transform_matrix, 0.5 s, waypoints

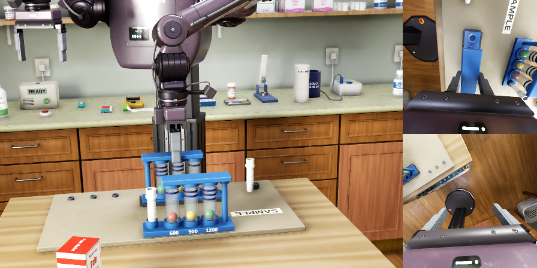R 391 -207 337, 0 0 -100, 0 -100 0, 110. L 500 188 125, 0 0 -100, 92 40 0, 38. Base. Camera 1679 587 498, -93 -26 -25, -27 96 -2
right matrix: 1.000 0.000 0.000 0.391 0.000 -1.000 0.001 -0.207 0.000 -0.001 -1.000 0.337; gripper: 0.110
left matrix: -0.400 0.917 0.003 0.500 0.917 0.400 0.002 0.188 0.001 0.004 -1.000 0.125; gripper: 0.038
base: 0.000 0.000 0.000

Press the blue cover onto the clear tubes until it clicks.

right matrix: 1.000 0.000 -0.003 0.394 0.000 -1.000 0.000 -0.206 -0.003 0.000 -1.000 0.336
left matrix: -0.399 0.917 0.000 0.499 0.917 0.399 0.002 0.190 0.002 0.001 -1.000 0.124; gripper: 0.059
